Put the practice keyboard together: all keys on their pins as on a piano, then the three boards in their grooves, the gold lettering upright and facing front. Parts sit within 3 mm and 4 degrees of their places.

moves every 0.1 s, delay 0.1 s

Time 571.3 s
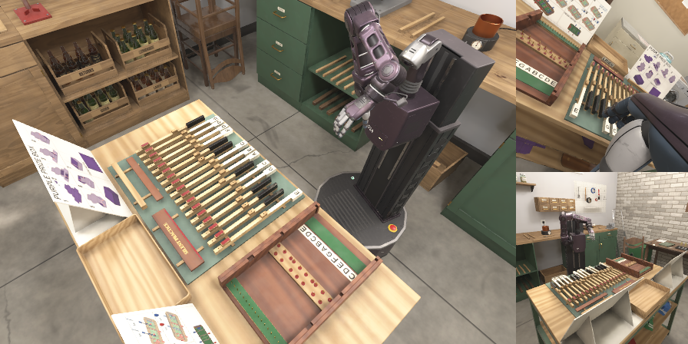C552 R583675429500600500409500459081t513490603i518589604m503590605r489590602l476588586e590621505

hold
R500498499
R500492499e500492500
R501484500e500483500
R501477500e500478500
R501473499e500478501
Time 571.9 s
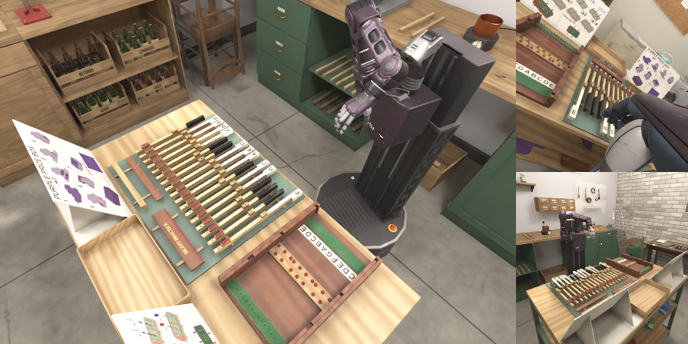C552 R583668429500600500409500459081t513490603i518589604m503590605r489590602l476588586e590615506

R500476499e500479500
R500478499e500479500
R501479500e500479500
R501479500e500479500
R501480499e500479500
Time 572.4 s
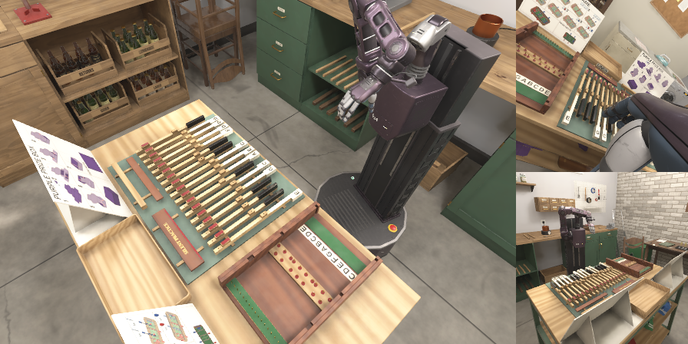C552 R583656430500600500409500459081t513490603i518589604m503590605r489590602l476588586e590603506

R500479499e500479500
R500483499e500479499
R500489499e500482499
hold
hold
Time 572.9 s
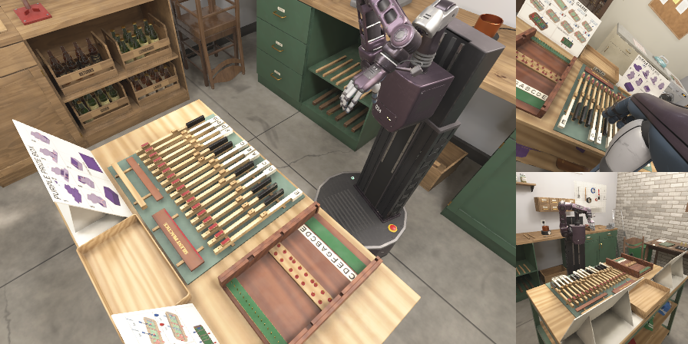C552 R583649429500600500409500459081t513490603i518589604m503590605r489590602l476588586e590594505

hold
hold
R501499500
B501500502
B504499509
B509497521
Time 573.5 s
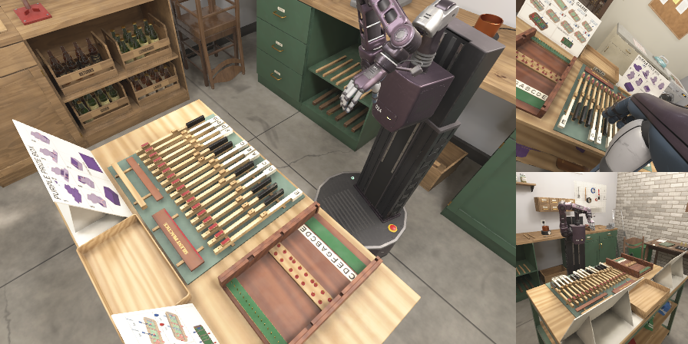C552 R584648429500600500409500458081t513490603i518589604m503590605r489590602l476588586e589594505

B515495534
B520493545
B525492555
B529492563
B532491569
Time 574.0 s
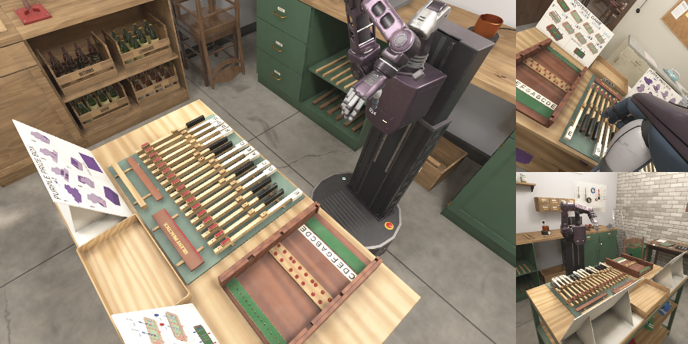C552 R582648416500600500418500443081t513490603i518589604m503590605r489590602l476588586e574594491

B533491574
B535490577
B534490576
B533491574
B532491571
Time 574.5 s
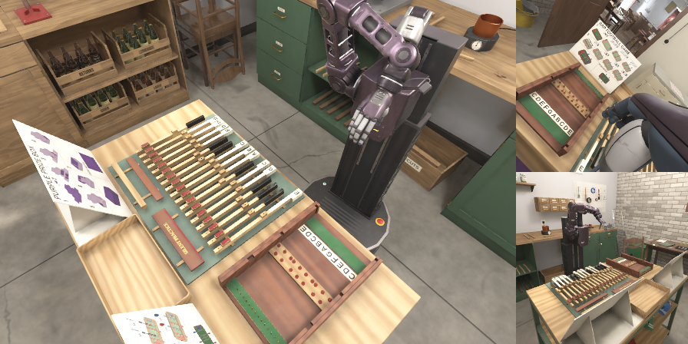C552 R584649394500600500438500422081t513490603i518589604m503590605r489590602l476588586e556594465

B530492564
B526493557
B521494547
B516495536
B511496525
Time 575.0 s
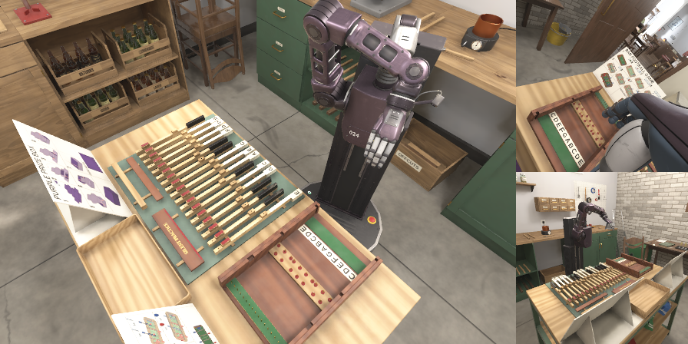C552 R590649379500600500455500411081t513490603i518589604m503590605r489590602l476588586e548594443

B505498512
hold
hold
hold
hold
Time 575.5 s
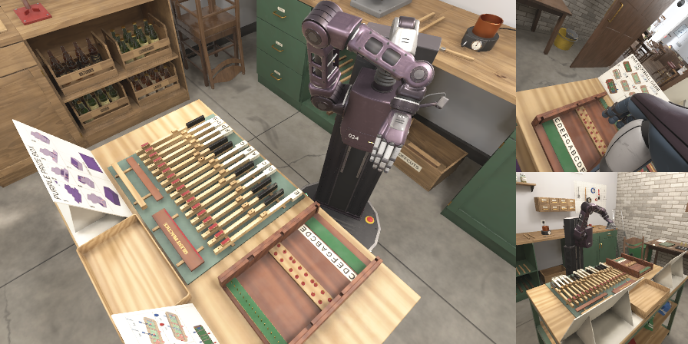C552 R591648379500600500456500410081t513490603i518589604m503590605r489590602l476588586e548594441

hold
Rm500498500
Ri498500500m500483498r500489501l500497502
Ri496500500m500460486r500467495l501480506
Ri496500500m501453466r501449473l505453495
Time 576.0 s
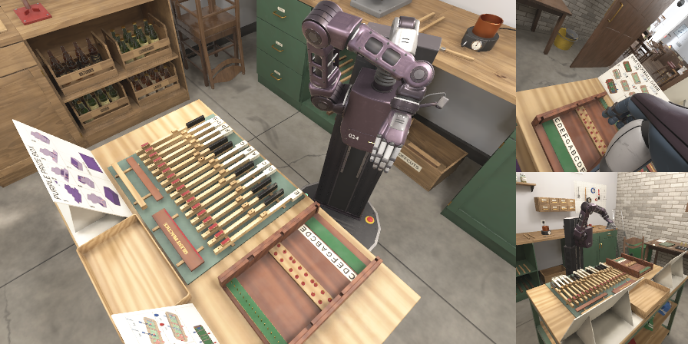C552 R591649378500600500456500410077t513490603i516589604m503569602r489575603l477581589e548594441

Ri497500500m502468462r502458459l506450470
Rm501488473r502480461l504469461
Rr501496482l501493471
hold
Rr500500498
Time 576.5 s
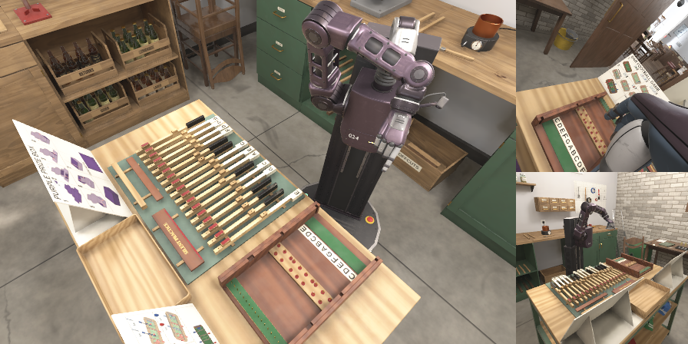C552 R591649378500600500456500410061t513489603i513589604m505537563r492534559l482532553e548594441

R501500500500500499500r500500497l500500498
R503502500501502495500
R506504500501505489500e495501500
R509505500502509481500e492502501
R513506500503514473500e488504500
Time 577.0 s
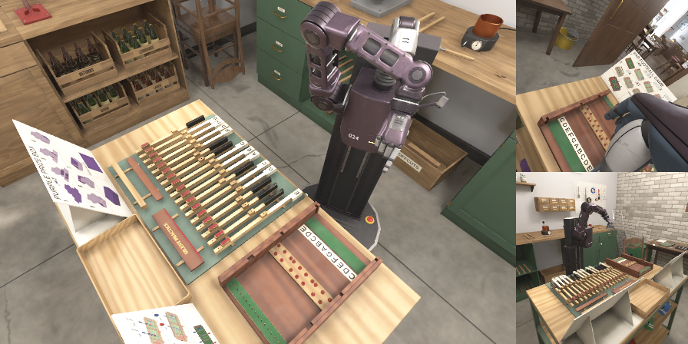C552 R594650379517599501451509414061t513489603i513589604m505537563r492533556l482533550e545595441

R516504499505518466500e484506499
R517500497507523460500e481507500
R517494494510528454500e478508500
R515488490514534448500e475510500
R509481484518539444500e473513501
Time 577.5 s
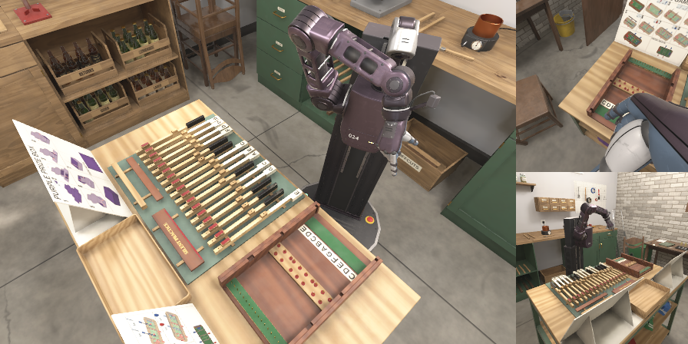C552 R604647376580559489445565447061t513489603i513589604m505537563r492533556l482533550e535599441

R500475477522543439500e471515502
R487472470526547435500
R470473464530550432500
R453478460534552429500
R437488460536552427500
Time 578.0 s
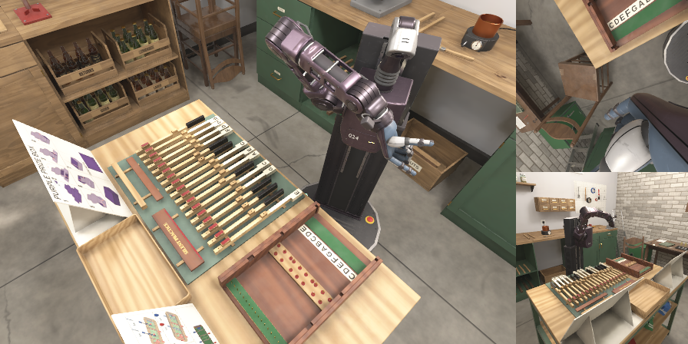C552 R592631357559481422539592507061t513489603i513589604m505537563r492533556l482533550e520608443

R423502463535551425500
R413517470534551425500
R407534480532553424500e475524511
R409548494529553428500e479522512
R414558507525553431500e480523512
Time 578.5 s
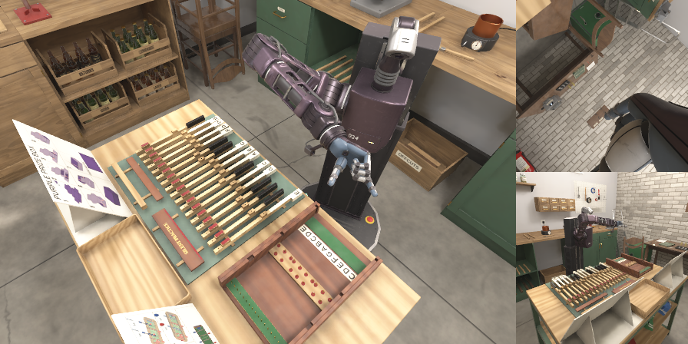C552 R548642343467522408594494465061t513489603i513589604m505537563r492533556l482533550e505621448

R422565519521553437500e481523512
R434567529518553444500e484522512
R447565537516551452500e487520511
R459561543515548460500e489518511
R469554544514545468500e491515510
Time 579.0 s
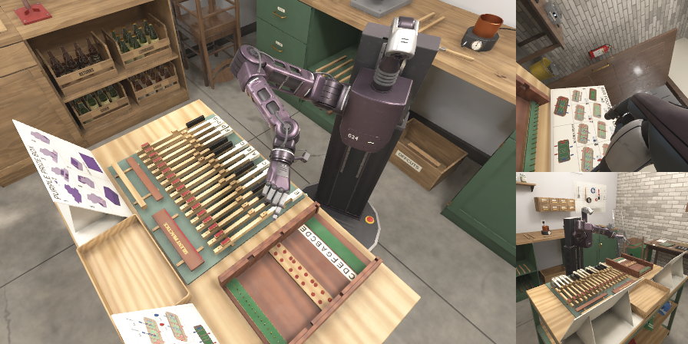C552 R511679359469589468490463408061t513489603i513589604m505537563r492533556l482533550e497633454

R478545542512539475500e493513508
R485536537510533481500e494511507
R491527531508526486500e496508506
R495519523507519491500
R498510514504511495500
